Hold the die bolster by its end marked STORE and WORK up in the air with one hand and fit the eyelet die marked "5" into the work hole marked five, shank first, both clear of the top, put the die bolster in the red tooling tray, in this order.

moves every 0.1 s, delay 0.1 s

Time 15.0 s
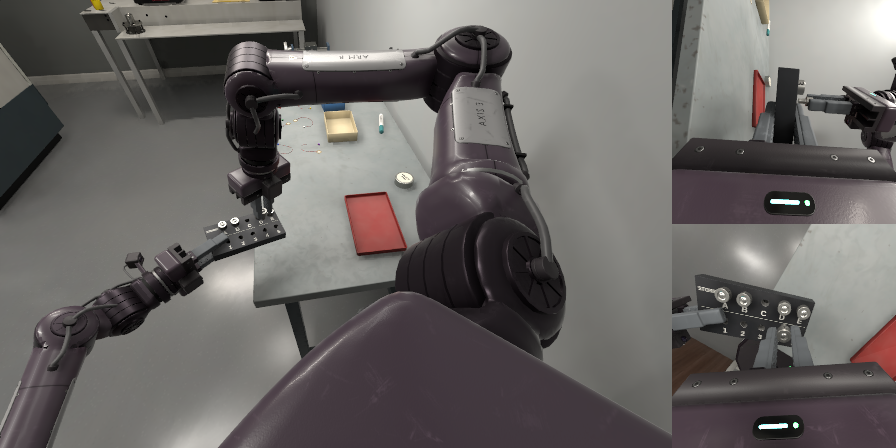C549 R460612355484599506577508563016e544537348 L439622344564506576516402494020e417602219

R509500497494534502500e506505500
R509501497494534502500e505505500
R509502497495533502500e505503499
R507506498496531502500
R505510498496526502500
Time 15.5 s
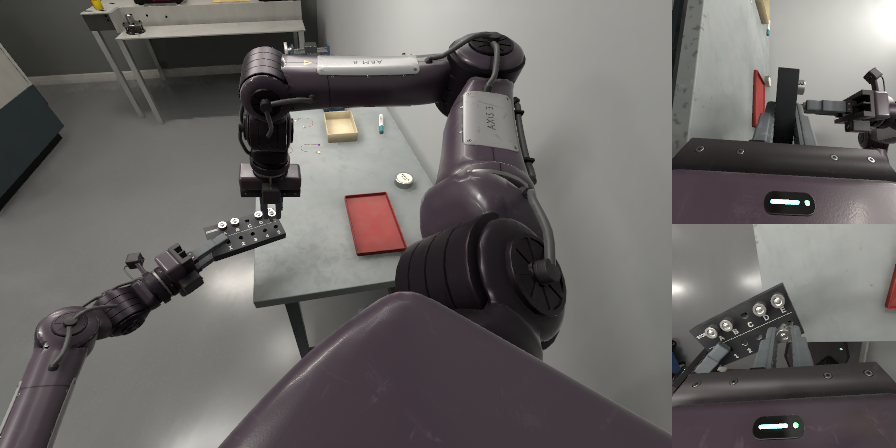C549 R464614355484599506599516504016e549539348 L439622344564506576516402494020e417602219

R503508498497515501500
R501502498499505500500
R501499498
hold
hold
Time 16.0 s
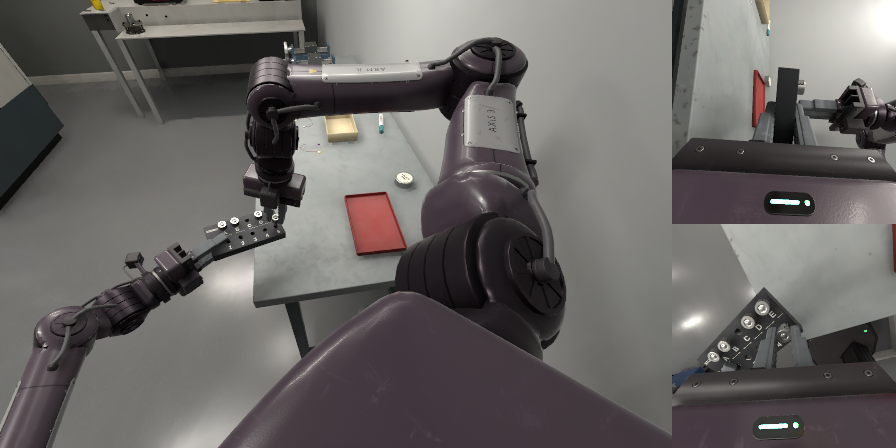C549 R465617354484599505597516484016e549540348 L439622344564506576516402494020e417602219

hold
hold
R501498498
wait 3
R500500497501501501500
hold
R500501497
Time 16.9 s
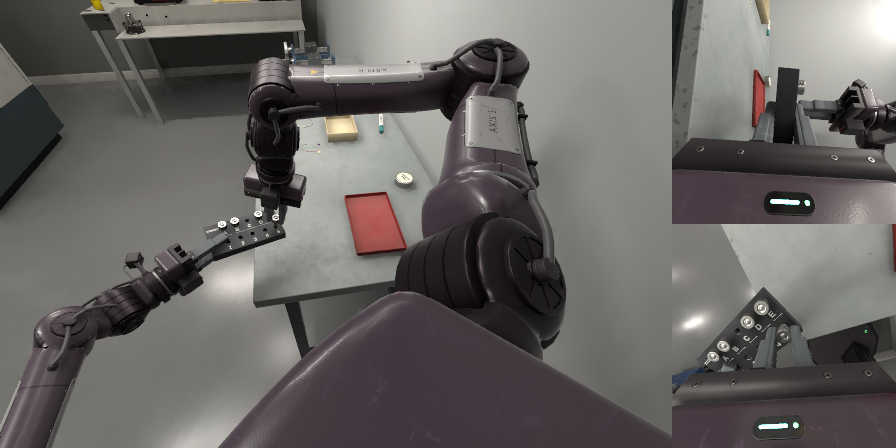C549 R465617354484598506597517484016e550541348 L439622344564506576516402494020e417602219

R500501497
R500502498
R500503498
hold
hold
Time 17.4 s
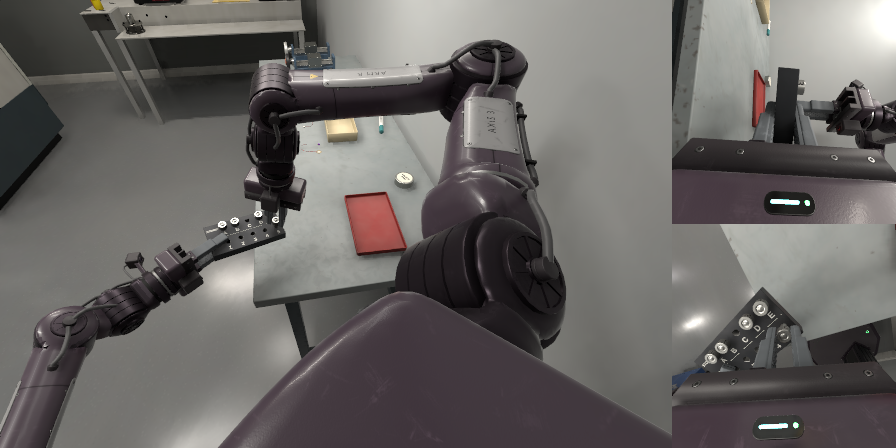C549 R465619354484598506597517484016e549541348 L439622344564506576516402494020e417602219

hold
R500500498
R500502499
R500504499
R500504499
R499504498
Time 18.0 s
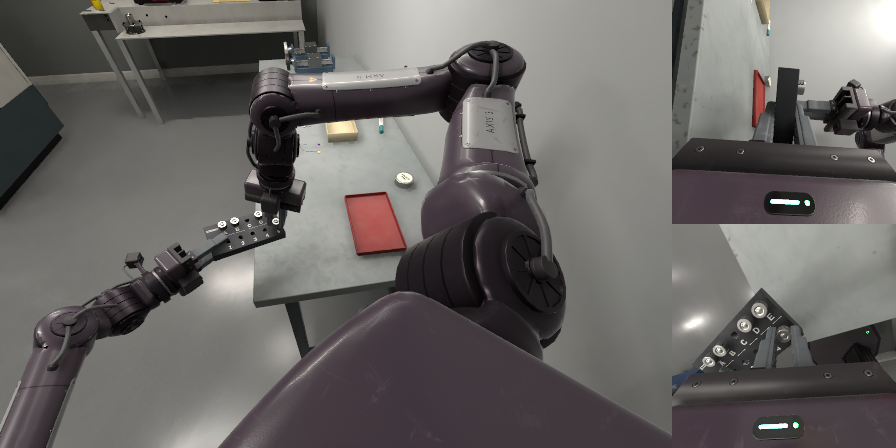C549 R465620354484598506597517484016e549541348 L439622344564506576516402494020e417602219

R499504498
R500503498
hold
hold
hold
hold
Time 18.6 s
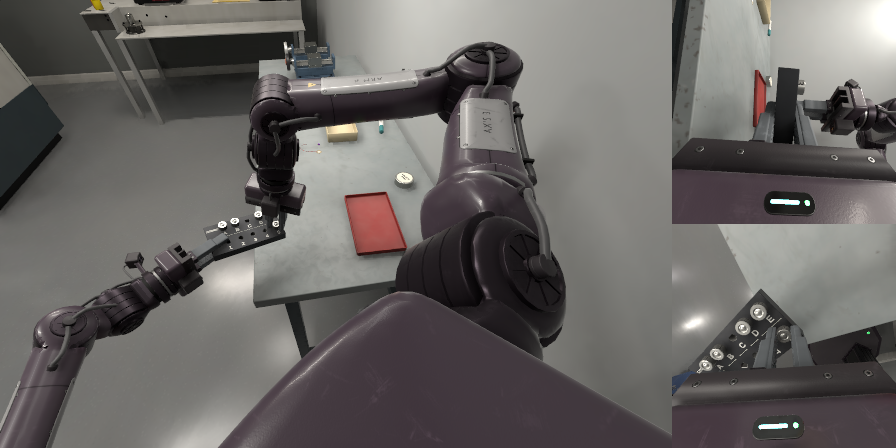C549 R465622354484598506597517484016e549542348 L439622344564506576517402494020e417602219

R500499498501500500512
hold
R500499498500500500500
hold
hold
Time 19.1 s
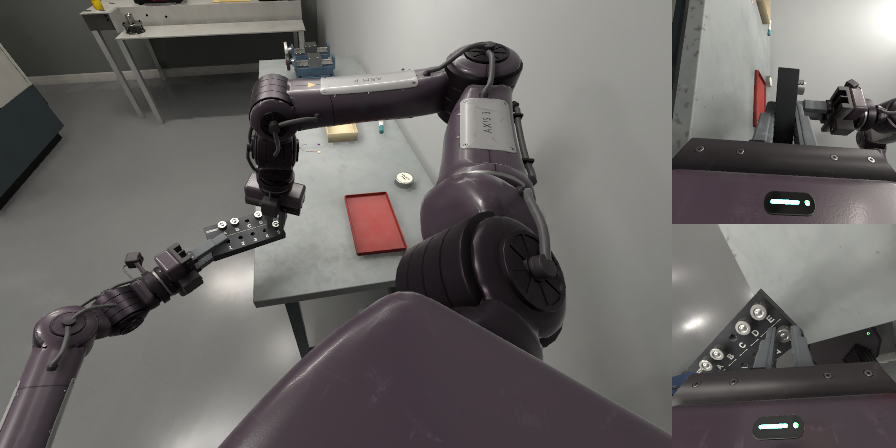C549 R465622354484598506597517484028e549542348 L439622344564506576516402494020e417602219

hold
R501494498500501500540
R502484497499502501540
R499481496497507503540
R493488495495515505540
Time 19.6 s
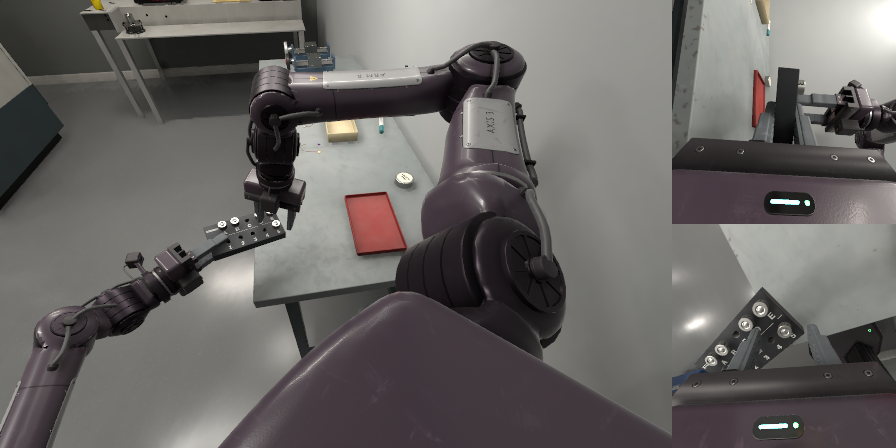C549 R464617354482598505596519478071e550542348 L439622344564506576516402494020e418602219

R488494494492520507527
R486497494491521508500
R486497494491520507500
R486496493490520507500
R486496493489520507500
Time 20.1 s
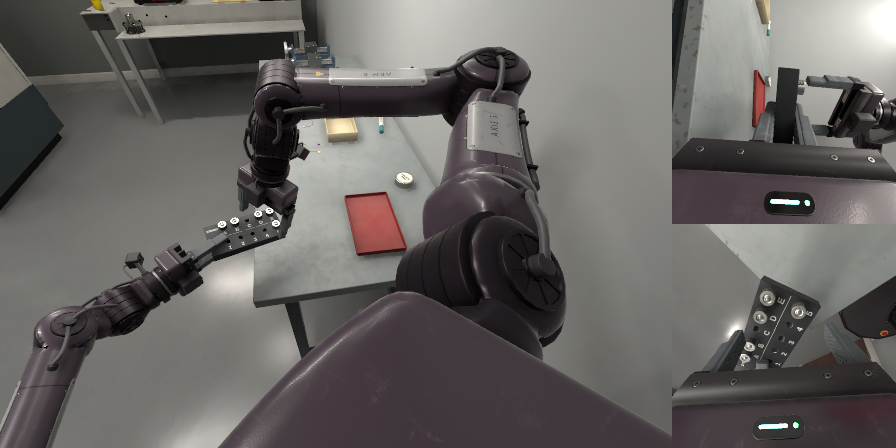C549 R457616351470595498577523441098e552543347 L439622344564506576516402494020e417602219

R487496494489520506500e500499500
R487497494488520505500
R486496494488520505500
R490497495490515504500
hold
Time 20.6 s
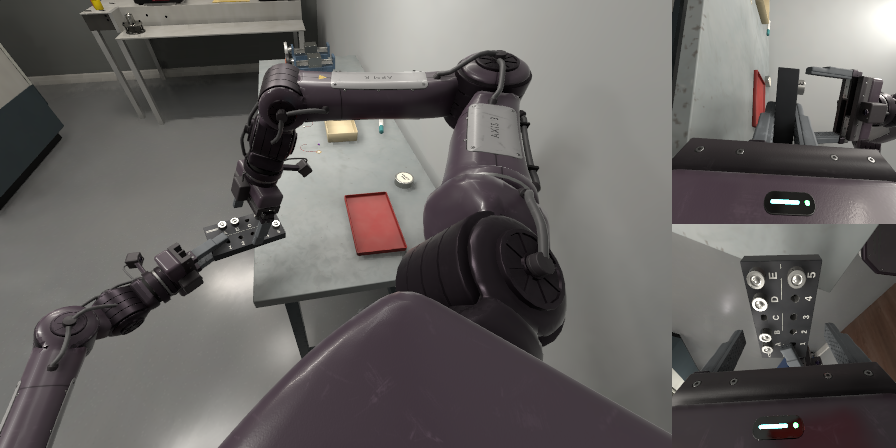C549 R450614349459591491549513414098e552544347 L439622344564506576516402494020e418602219

R500498498499501501500
hold
hold
R498512498501500501500
R496523498
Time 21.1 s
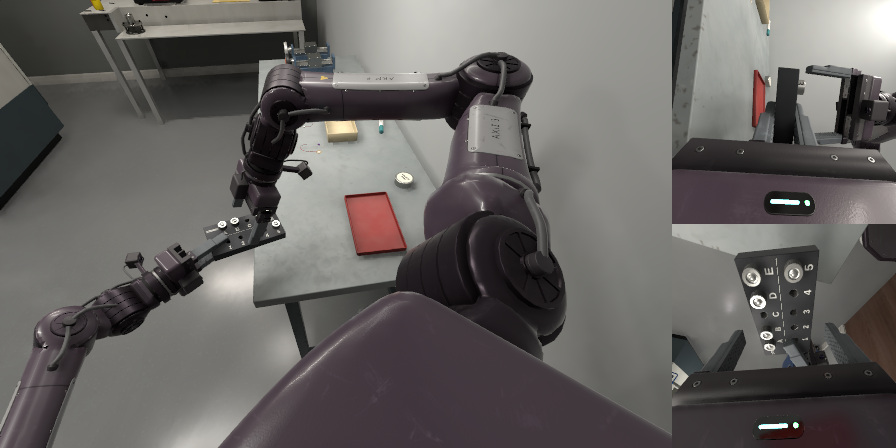C549 R449616349458590491548513413098e552545348 L439622344564506576516402494020e417602219

R496521498
R498513499
R500506499
R501501498
hold
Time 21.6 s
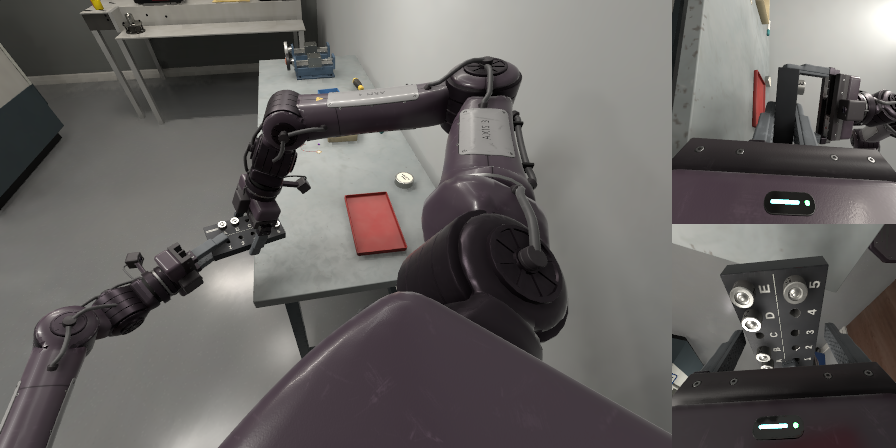C549 R448623349457590491548514413098e551546348 L439622344564506576516402494020e417602219

R500499498500500500460
R500499498500500500460
R500498498500500500460
R501498498
R501498498500500500460
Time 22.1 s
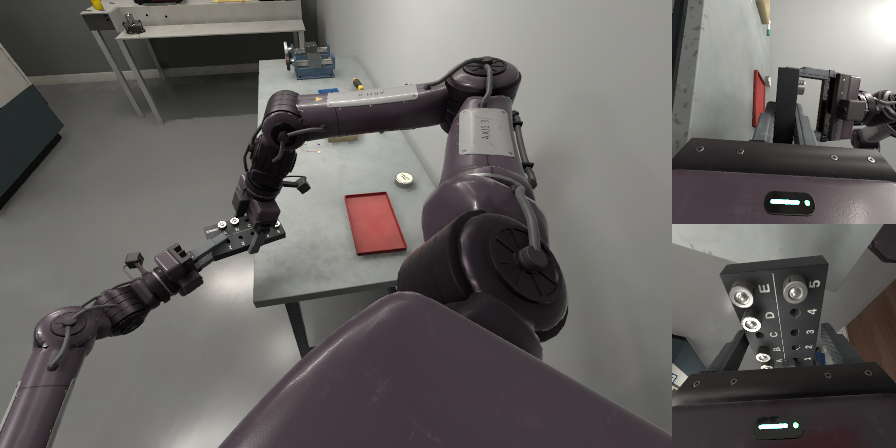C549 R448623350457590491547514413080e551546348 L439622344565506576516402494020e418602219

R501499498500500500460
R501499498500500500490
R501499498500500500490
R501499498500500500490
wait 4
L500496498502500499526
hold
hold
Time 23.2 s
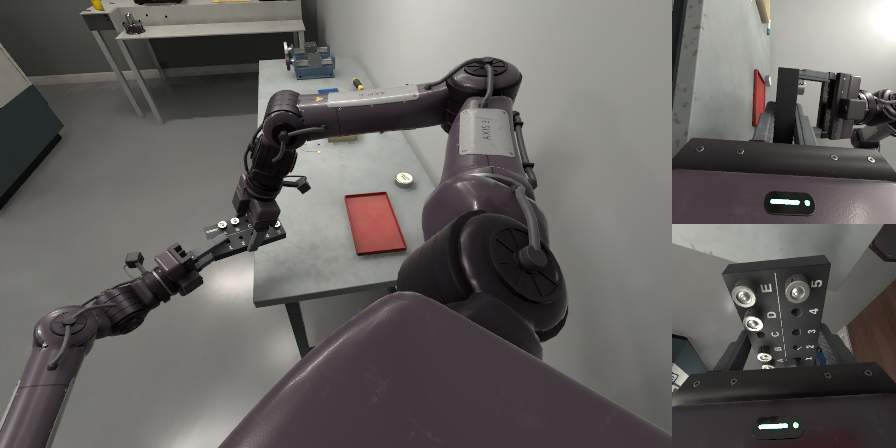C549 R448623350457590491547514413080e551546348 L439622344565506576517402494020e417602219

hold
hold
hold
L498501494
L492499487
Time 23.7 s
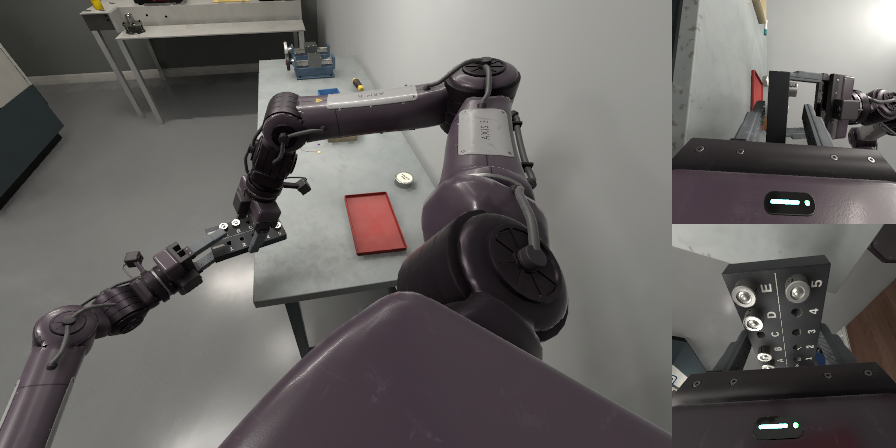C549 R448624349458590490547513413080e551546348 L439621344565504576515402492046e417602218

L485498476
L477497463e491506474
R503497501500503500500 L490497457500500499500
R510498507499509500500 L519497458501500498500
R519500514497515500500 L532497469
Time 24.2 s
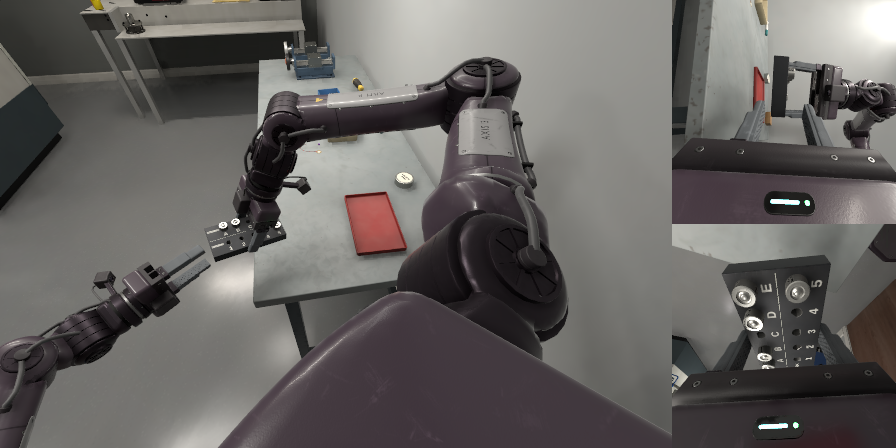C549 R449624351457590492544513411080e553547348 L434620328564504577515401492046e417609201

R527501519496520500500 L520497485
R530503521496523499500
R530504521496524499500 L499500499
R530503519496523499500
R531502518497523499500 L500499497501500500500
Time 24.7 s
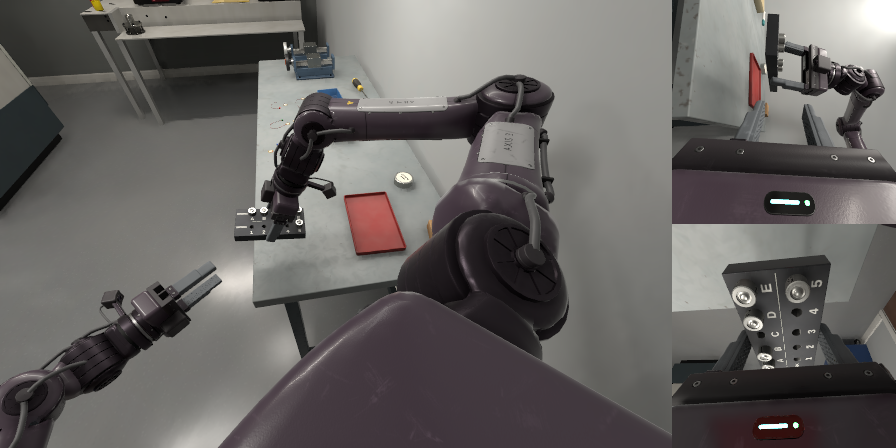C549 R463627362457590502505505400080e565552342 L440620323564503576514401492046e418612197

R532502518497524499500
R533503518497524499500
R534504518497523499500
R534504518497523498500e514508488 L500499499
R534503518498524498500
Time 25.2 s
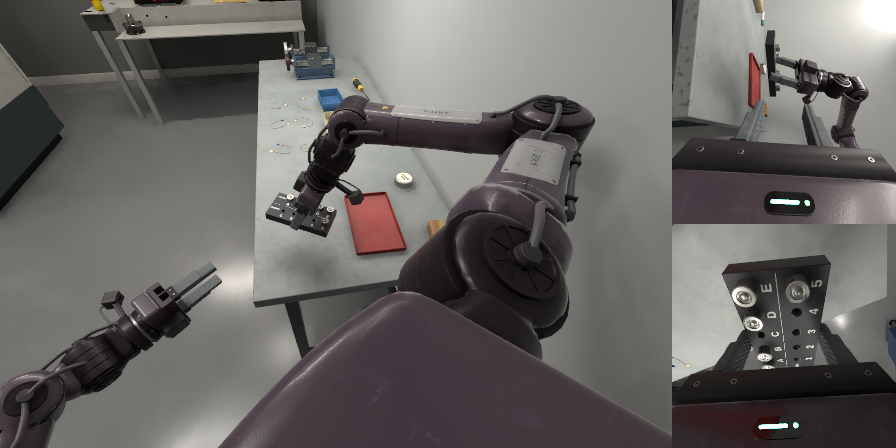C549 R481631373463592515461499408080e575556335 L440620323564502576514401491046e418612197

R533502517498524499500 L500499498
R536504516498523499500
R536503516498523498500
R537504516498524498500
R536503516499524498500e507505493
